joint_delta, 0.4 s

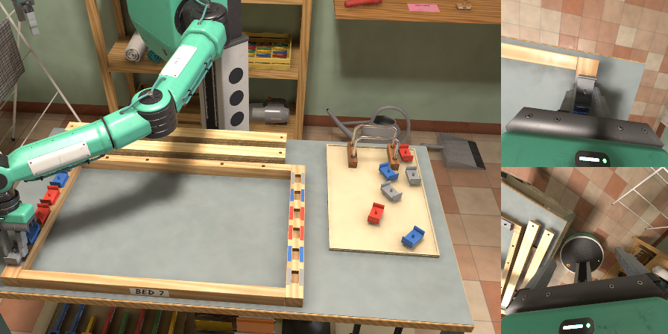R joints 115 36 -89 110 -66 98 -104, 486 -120 321, 0 0 -100, 0 -100 0, 110. L joints 84 39 -88 50 -103 79 60, 792 472 62, 14 16 -98, 74 -67 0, 29. Torso joints 594. Base. Camera 825 1452 1012, -45 -61 -65, -80 60 0

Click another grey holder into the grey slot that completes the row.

R498497499494499500497500 L476487499474498474493472 B500500500
